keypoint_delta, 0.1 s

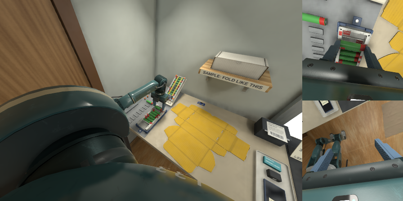R 455 212 -199, 0 100 0, 68 0 -73, 110. L 56 514 520, 0 100 0, 79 0 -62, 63. Base. Head 47 41. Camera 577, 0 66 75, 100 0 0

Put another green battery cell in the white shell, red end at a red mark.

R500500500 L500508499494500506506500496 B500500500 E500500
